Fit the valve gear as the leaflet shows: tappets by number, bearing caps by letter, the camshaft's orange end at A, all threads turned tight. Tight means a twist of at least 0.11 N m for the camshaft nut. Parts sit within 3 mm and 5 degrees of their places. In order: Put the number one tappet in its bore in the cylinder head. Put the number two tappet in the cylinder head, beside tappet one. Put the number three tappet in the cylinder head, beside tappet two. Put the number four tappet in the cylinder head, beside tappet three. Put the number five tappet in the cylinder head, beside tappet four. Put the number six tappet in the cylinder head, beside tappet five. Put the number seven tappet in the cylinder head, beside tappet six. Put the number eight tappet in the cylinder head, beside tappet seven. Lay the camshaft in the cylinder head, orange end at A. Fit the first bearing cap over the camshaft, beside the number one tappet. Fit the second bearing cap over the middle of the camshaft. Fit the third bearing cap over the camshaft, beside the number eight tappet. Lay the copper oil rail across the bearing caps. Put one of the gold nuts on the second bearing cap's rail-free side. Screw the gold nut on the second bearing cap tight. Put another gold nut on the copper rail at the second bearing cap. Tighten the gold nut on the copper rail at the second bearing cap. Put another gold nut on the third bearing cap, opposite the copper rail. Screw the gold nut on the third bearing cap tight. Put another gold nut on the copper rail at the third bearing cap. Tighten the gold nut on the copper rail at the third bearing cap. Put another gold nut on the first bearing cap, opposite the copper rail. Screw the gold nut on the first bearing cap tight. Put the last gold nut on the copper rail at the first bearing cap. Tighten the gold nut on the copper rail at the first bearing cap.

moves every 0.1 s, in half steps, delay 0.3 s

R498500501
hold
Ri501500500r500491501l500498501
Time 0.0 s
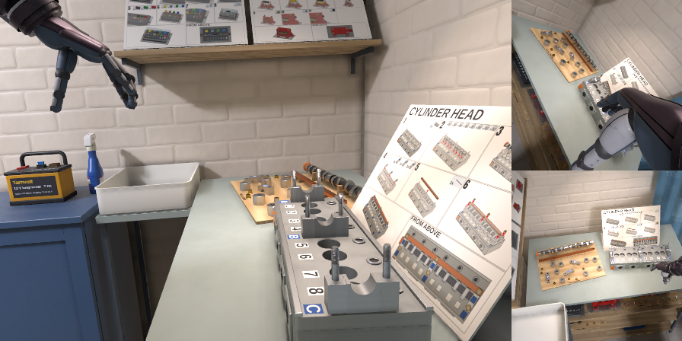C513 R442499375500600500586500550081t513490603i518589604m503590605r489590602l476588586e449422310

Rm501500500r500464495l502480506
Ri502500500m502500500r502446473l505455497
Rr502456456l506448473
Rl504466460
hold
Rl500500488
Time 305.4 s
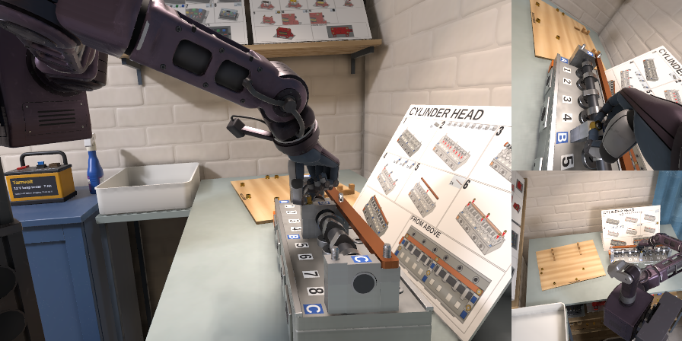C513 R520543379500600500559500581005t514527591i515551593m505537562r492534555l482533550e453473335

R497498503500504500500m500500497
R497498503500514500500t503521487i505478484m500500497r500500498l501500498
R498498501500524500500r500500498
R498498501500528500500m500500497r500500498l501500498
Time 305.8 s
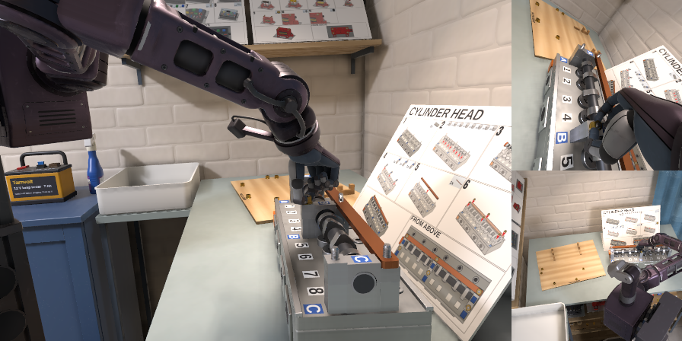C513 R521543379500600500559500581003t515528590i516551592m505537560r492534553l482533548e453473335

R498500501500528500500t504521486i505478483r500500498l500500498
R500500500500528500500
R499500498500528500500m500500498r500500498l500500498
R499500498497528500500e524444527
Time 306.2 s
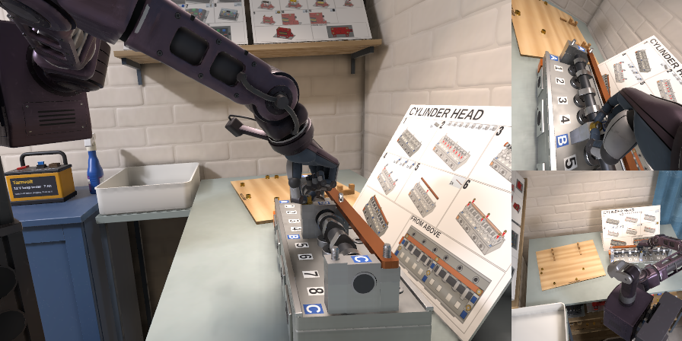C513 R520543379500600500571500570003t513528590i515550592m505537556r492533551l483533546e453468336

R498500501498526501500
R498500501500518500500m500501498r500501499l500501499
R498500501500512500500e503496503
R498500501500496500500e503502500
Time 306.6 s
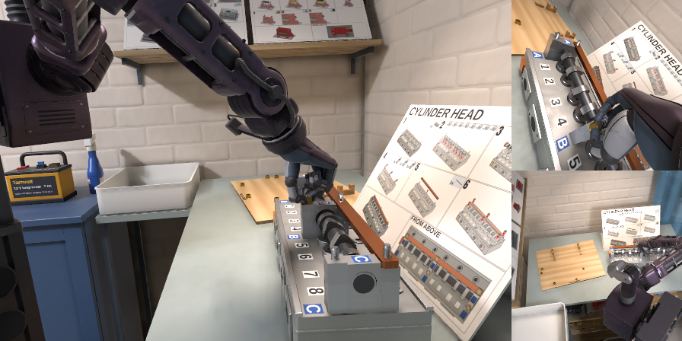C513 R520543379500600500583500555003t513528590i516550592m505537554r492533549l483533544e456458339

hold
Rt507521485r499501499l500501500
hold
hold
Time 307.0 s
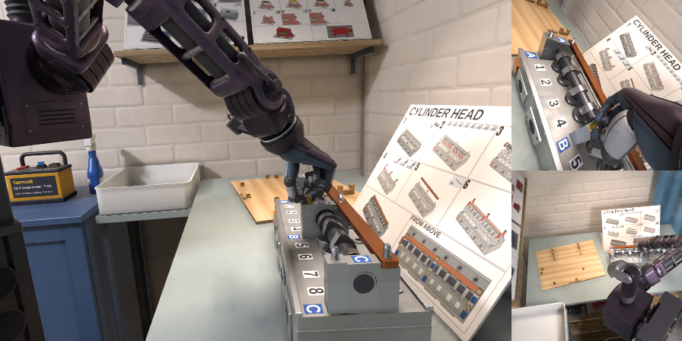C513 R520543379500600501585500553003t512528590i516550592m505538552r492534548l482534543e457456341

R498500501498508501500
R497500500498514501500e499502498
R497500500500516500500
R497500500500516500500
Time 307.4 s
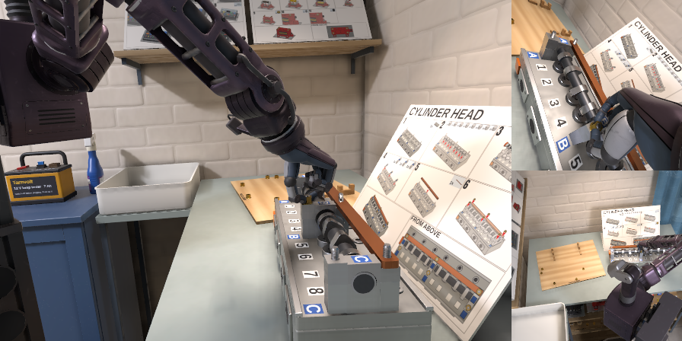C513 R520543379500600500585500553003t512528590i516550592m505538552r491535547l482535543e457456341

hold
hold
hold
Rt504512494i502487493
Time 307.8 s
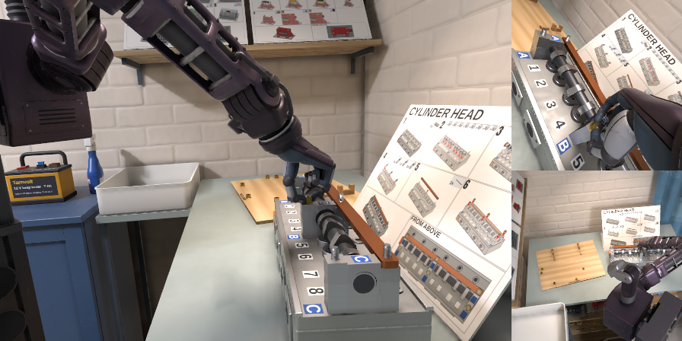C513 R520543379500600501590500544003t512528590i516551592m505538552r491535547l482535543e455458339

Rt500501500i500499500
Rt500498500i500502500
Rt500495500i500504500
Rt501493500i500506499m500499502r500500501l500500501
Rt502495500i499506499m500499505l500499503
Rt502498500i499504499r500499505
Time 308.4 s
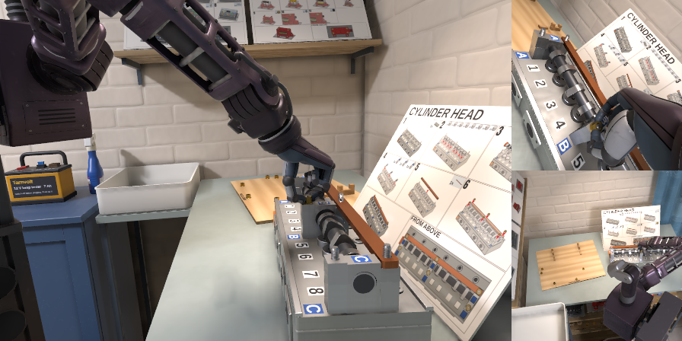C513 R520543379500600500590500544005t511528591i515551593m505538552r491535547l482535543e455459339

Ri499500500m500500505r500499504l500499504
Rt501501500m500500505
Rm500500505r500500502l500500502
hold
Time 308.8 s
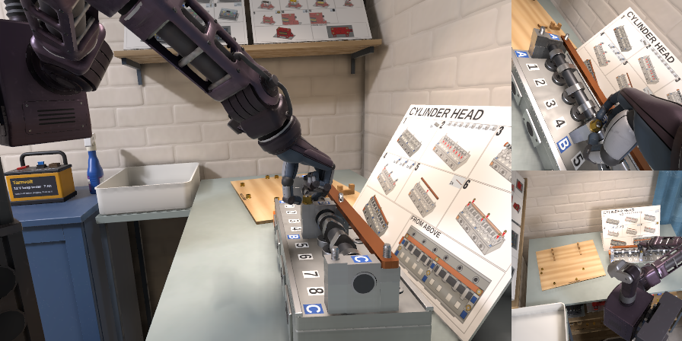C513 R520543379500600500590500543013t513522590i515558592m505537556r491535549l482534545e455459339

Rr500500502l501500501
hold
R500496503t500498500i500501500r500500502
R500482503l500500501
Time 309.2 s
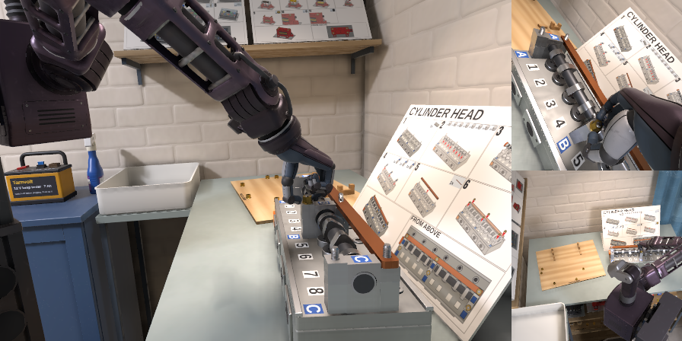C513 R520543379500600500590500543011t514523590i514557592m505537562r491534553l482534548e455459339

R499464506
R500444518
R501436536l500499501
R505452566
R508478595
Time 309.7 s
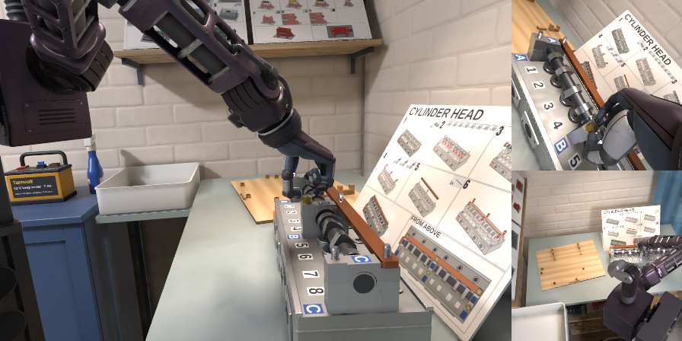C513 R520539379500600500590500543014t514521590i514557592m505537562r491534555l482533549e454456339

R512502612
R513516616
R511520615
R510520613
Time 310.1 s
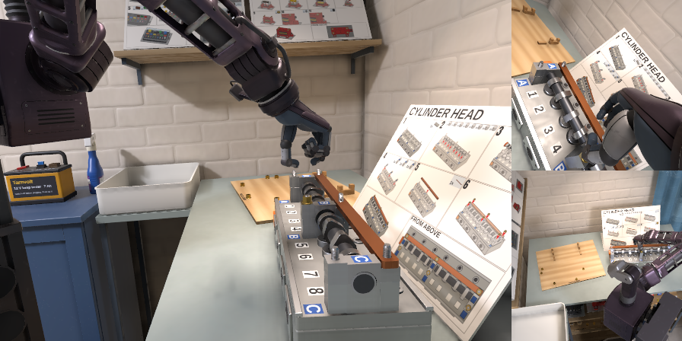C513 R521530391499600500590500543014t514521590i514558592m505537562r491534555l482533550e457454341

R510522613499498498500
R510522613
R509522612
R509520612
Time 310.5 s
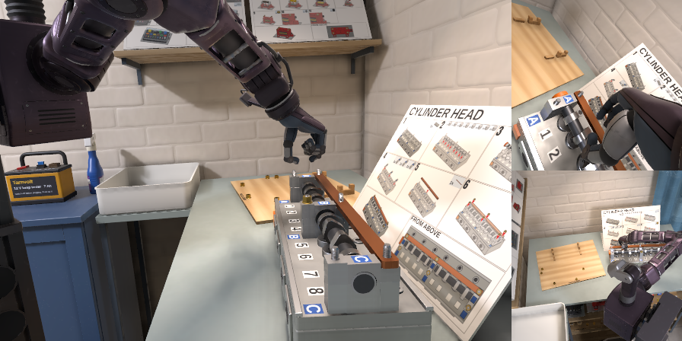C513 R524533414499600500590501543014t514521590i514558592m505537562r491534555l482533550e472466348

R510520613
R509522612502498499500
R509522612
R509520612
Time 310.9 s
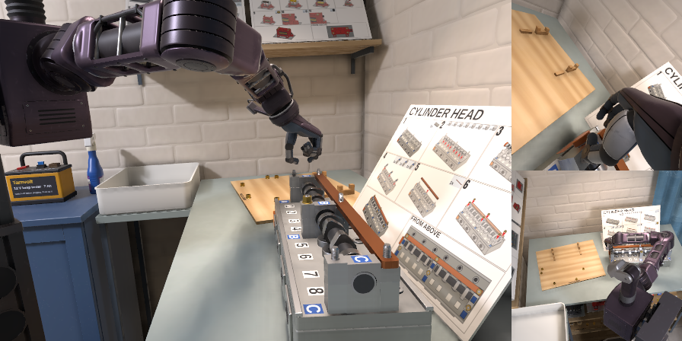C513 R526538437499600500590501544014t514521590i514558592m505537562r491534555l482533550e486480363

R509520612e524544605
R509522612e516534605
R509520612
R507520610
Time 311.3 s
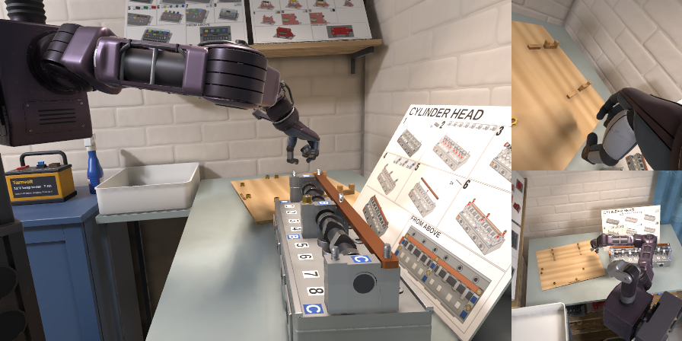C513 R529543460499600500589501545014t514521590i514558592m505537562r491534555l482533550e495494383

R508520605
R507520597500498497500
R508516586
R508514576
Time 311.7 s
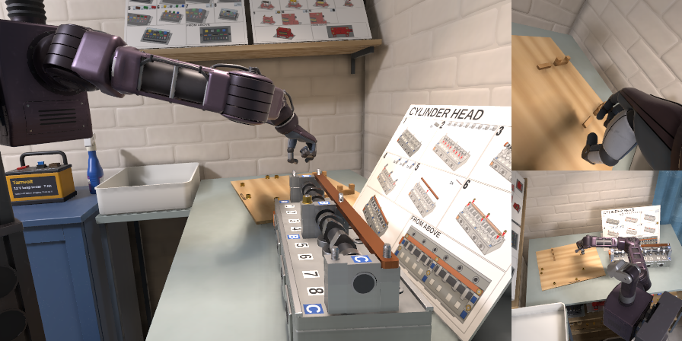C513 R531547483499600500589501545014t514521590i514558592m505537562r491534555l482533550e497500406

R505510563
R503510552
R503506539
R502504527
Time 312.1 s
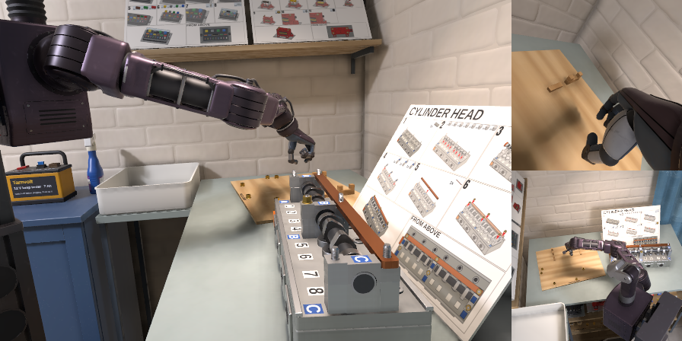C513 R532551502499600499589501545014t514521590i514558592m505537562r491534555l482533550e493503426

R500502513
hold
R499498498
hold
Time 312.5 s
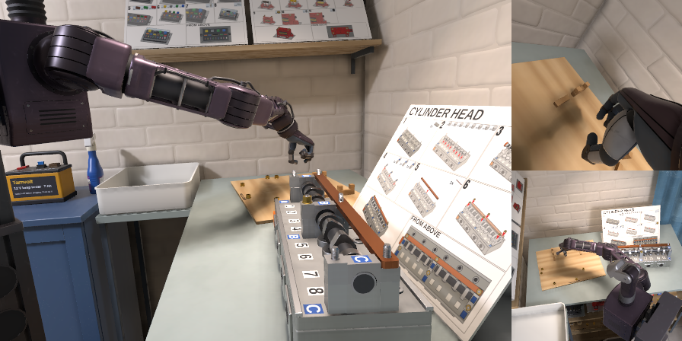C513 R533553511500600500589500546014t514521590i514558592m505537562r491534555l482533550e489503436

hold
hold
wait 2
R496498498
hold
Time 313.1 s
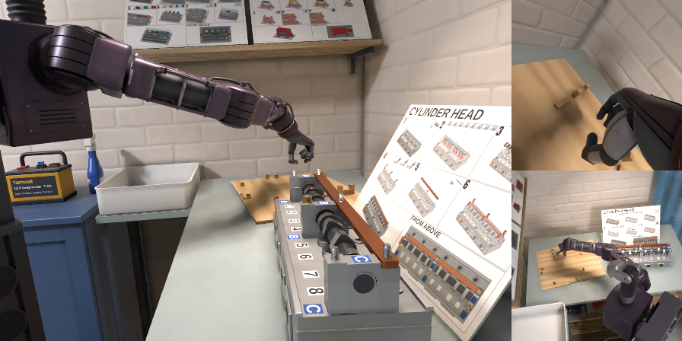C513 R533553511500600500589500546014t514521590i514558592m505537562r491534555l482533550e489503437

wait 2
B500500505
B501499518
B502499536
R498498501 B503499551
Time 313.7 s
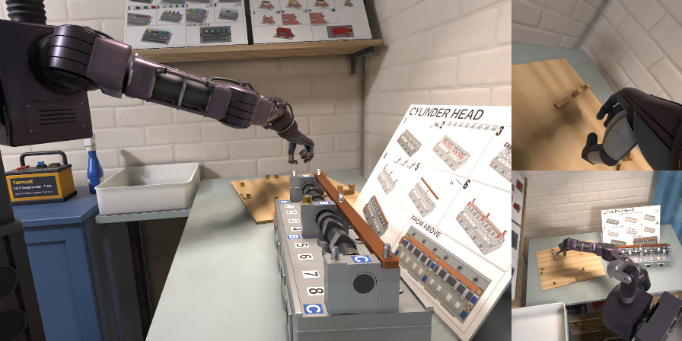C513 R533553511500600500589500546014t514521590i514558592m505537562r491534555l482533550e489503436

B503498558
B503498558
B503499550
B502499536
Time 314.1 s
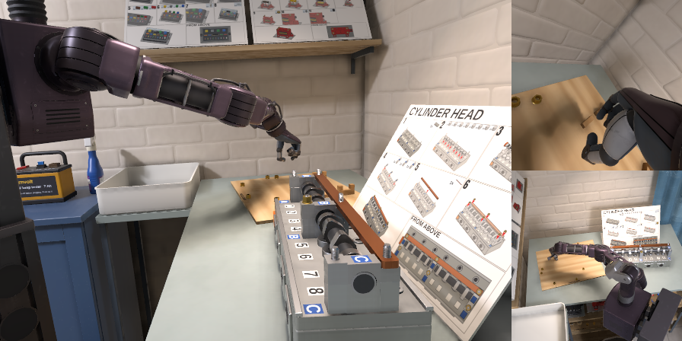C513 R522553529500600500583500556014t514521590i514558592m505537562r491534555l482533550e488503447

B501499518
hold
hold
hold
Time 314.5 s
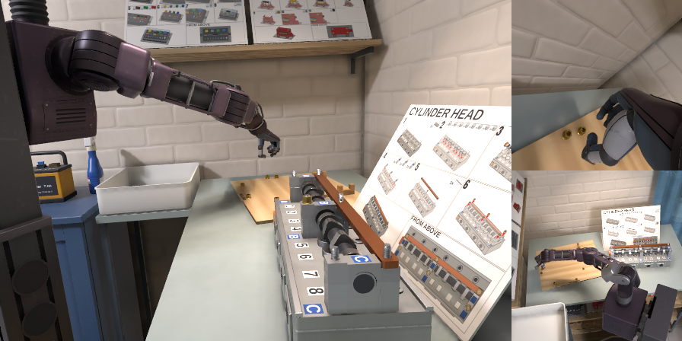C513 R507553548500600500575500566014t514521590i514558592m505537562r491534555l482533550e484503463

hold
R494508505500498500500
R494518508
R494526505
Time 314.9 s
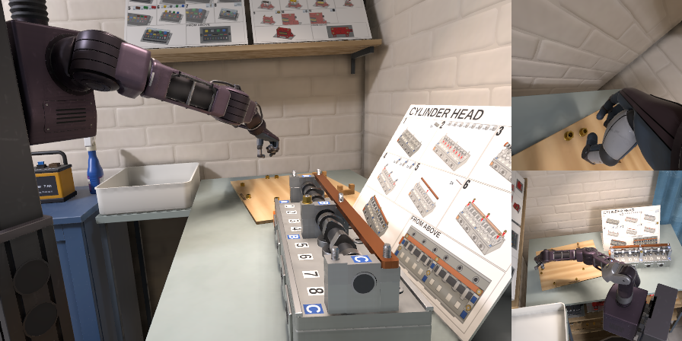C513 R507553548500600500575500566014t514521590i514558592m505537562r491534555l482533550e483503464

R496530501
R497532500
R497530500
R497530500
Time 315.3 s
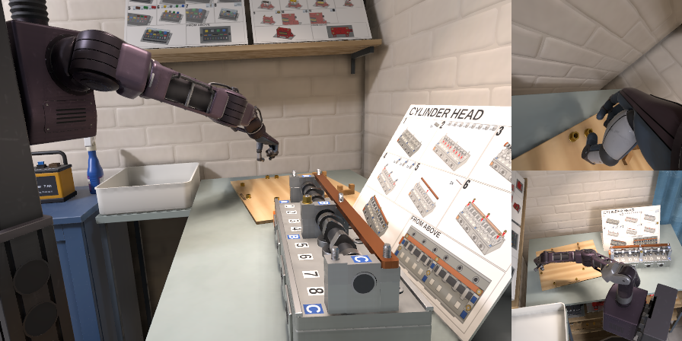C513 R507557549500600500574500567014t514521590i514558592m505537562r491534555l482533550e482505466

R499530498
R499522498
R497512500
hold
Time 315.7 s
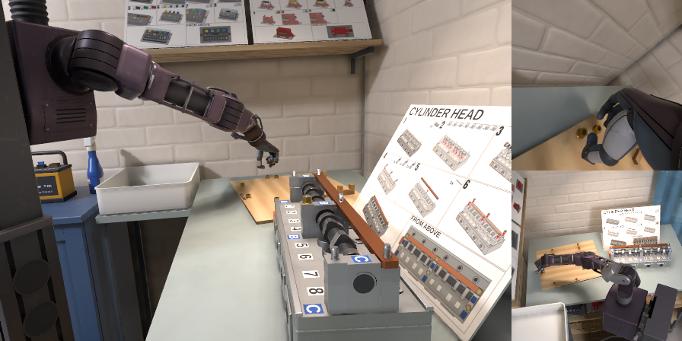C513 R507564549500600500574500567014t514521590i514558592m505537562r491534555l482533550e479507467

hold
hold
R497506497500498500500
R496514498
R497522500
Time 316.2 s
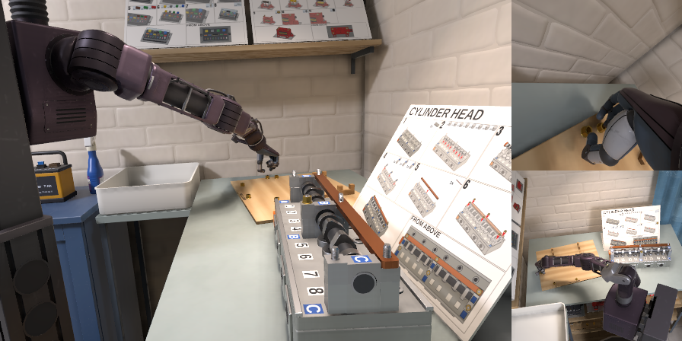C513 R507567549500600500574500567014t514521590i514558592m505537562r491534555l482533550e478509467

R497524500
R497520500
R497512500
hold
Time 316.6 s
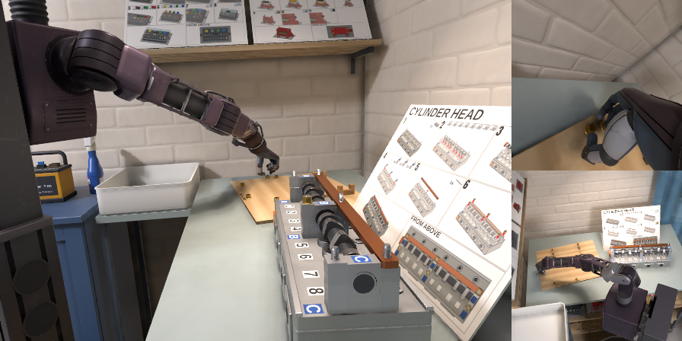C513 R507570549500600500574500568014t514521590i514558592m505537562r491534555l482533550e477510468

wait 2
Rt501505500i501495500
hold
Ri500495500
Ri500495500
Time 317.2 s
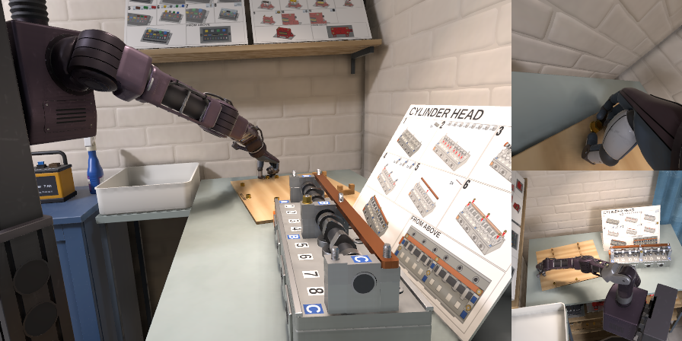C513 R506573549500600500573500568014t514521590i514558592m505537562r491534555l482533550e475511469

Rt500501500i501495500
Rt500497500i501494500
Rt499499500i500499499
Rt500502499i500497498m500500499r500500499l501500499
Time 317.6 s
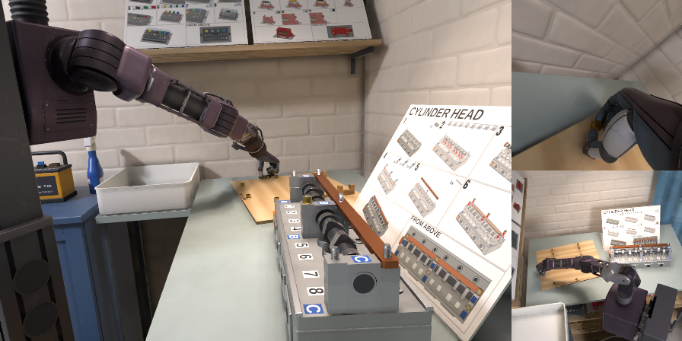C513 R506573549500600500573500568006t515526590i515552592m505537562r491534555l482533550e475511469

Rt500507497i500496497m500500497r500500497l501500498
Ri501495497
R499490496t500507497i501493497m500500497l501500498
R499474493t501507497m500500497r500500498l501500498
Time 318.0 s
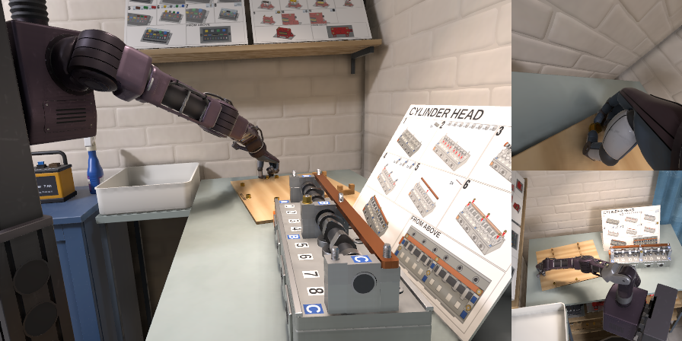C513 R507573549500600500574500568006t514524591i515549592m505537562r491534555l482533550e475511469

R504462476r500500498
R511458450m500500497r500500498l500500498
R518460421e570488409
R521460403t500507497i501493496m500500498r500500498l500500498e570482393
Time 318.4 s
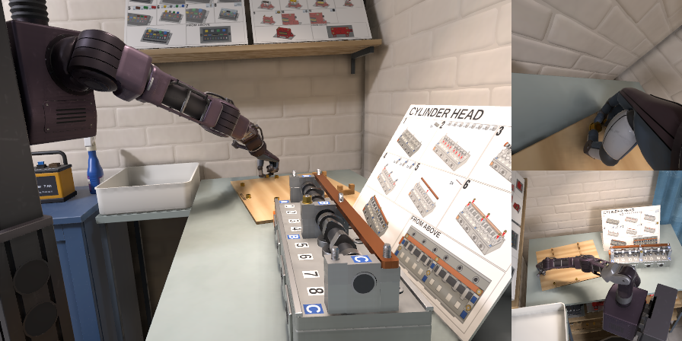C513 R507571548500600500573500568005t514525591i515548592m506537558r492534552l483533548e477511467

R523460393500498503500m500500498r500500498e564478388
R524460390e554474389
R525460392498498501500m500500498r500501498l500501499e543468392
R523460393e535460394
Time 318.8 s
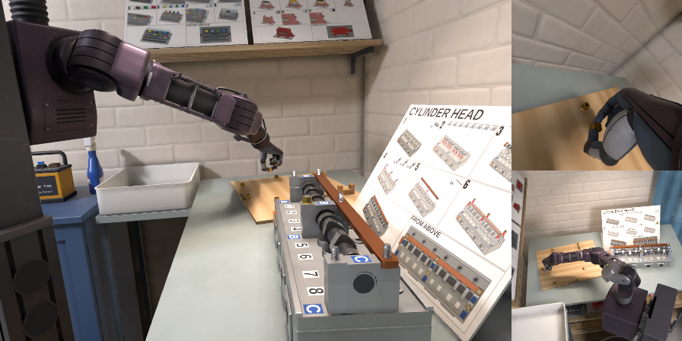C513 R510562535501600501574499568004t515526590i515548592m506537556r492534550l482533546e490508451

R523460393
R524460390
R524460390498498501500m500501499r500501499l500501499
R525460392
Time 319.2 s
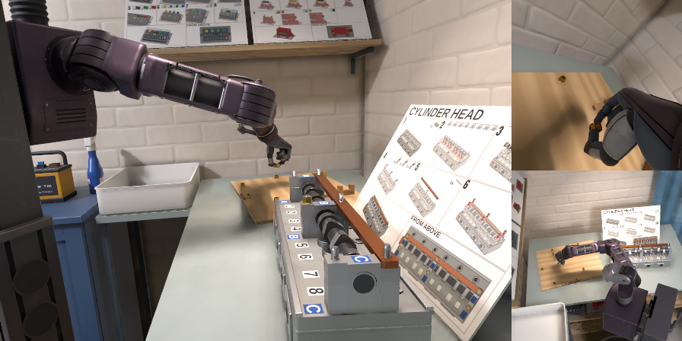C513 R516554513500600501573499569004t514526590i515548592m506537553r492534548l482533544e499502428

R525460394
R525458392
R525458392500498500500
R523460393
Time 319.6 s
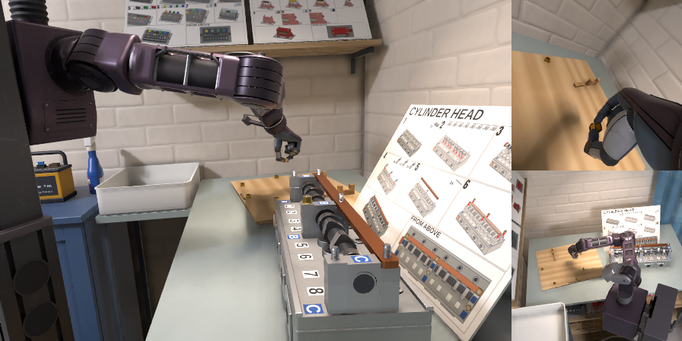C513 R521546490500600500572500569004t514526590i515548592m506538552r492535547l482534543e502491407

R525462394
R525462394
R525460394498498501500e450436432
R525460394
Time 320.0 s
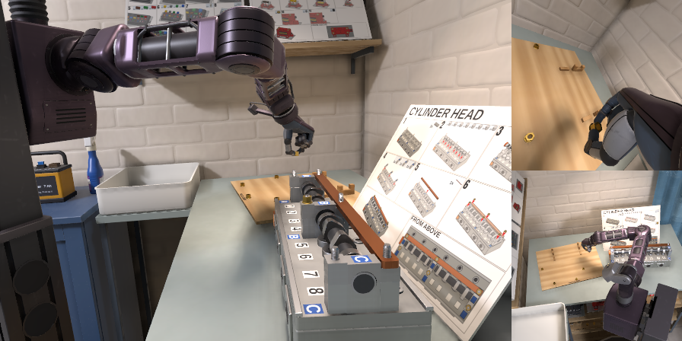C513 R527538468500600500571499570004t514526590i515548592m506538552r492535547l482535543e497476387

R524462397
R524464403
R522470410
R519482420500498500500
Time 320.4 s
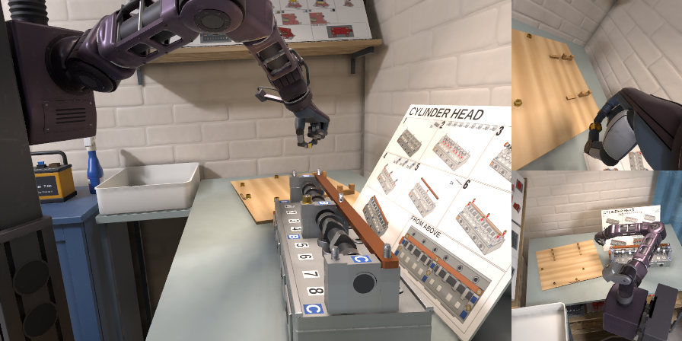C513 R532530446500600500571500571004t514526590i515548592m506538552r492535547l482535543e487462373

R515500433
R512518451
R507528471
R503530487
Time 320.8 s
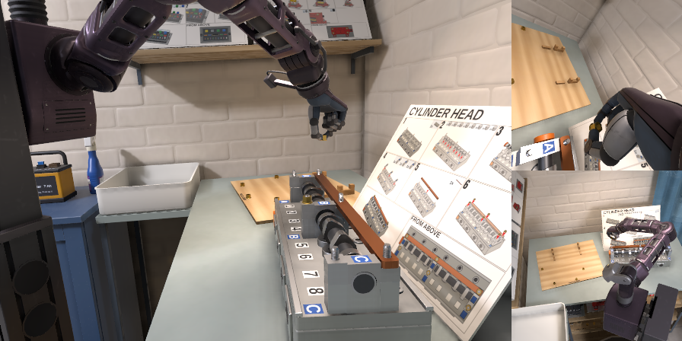C513 R537524426500600500571500571004t514526590i515548592m506538552r492535547l482535543e478455365

R499522498
R498510501
hold
hold
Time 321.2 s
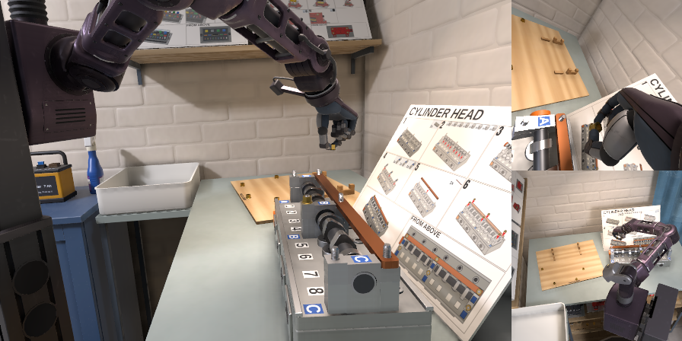C513 R539529419500600501570500571004t514526590i515548592m506538552r492535547l482535543e476458363

hold
hold
Rt502507498r499501500
R498500507
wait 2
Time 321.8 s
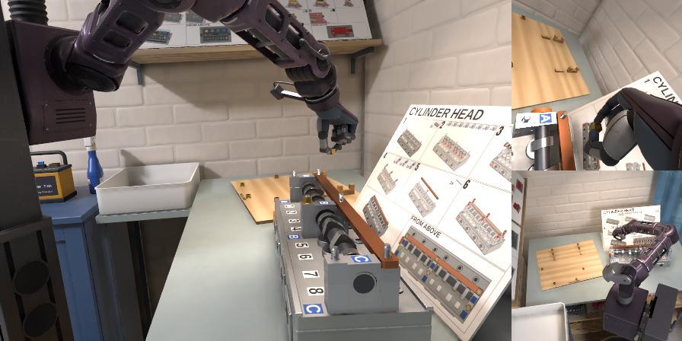C513 R539530418500600500570500571004t514526590i515548592m506538552r492535547l482535543e476459363

hold
B500500499
B500500490
B500500473
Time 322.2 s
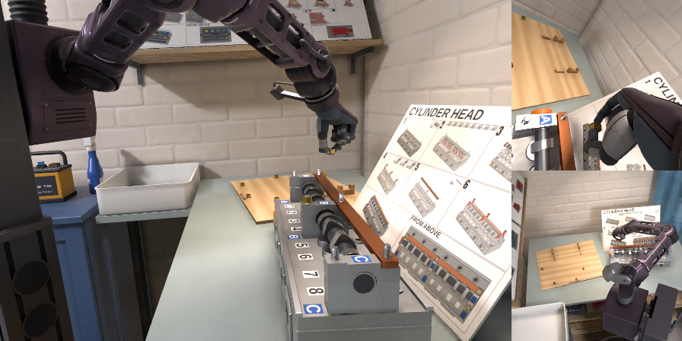C513 R539530419500600500570500571004t515526591i515548592m506538552r491536547l482535543e477458363

B500500456
B501500444
B501501440
B500501445
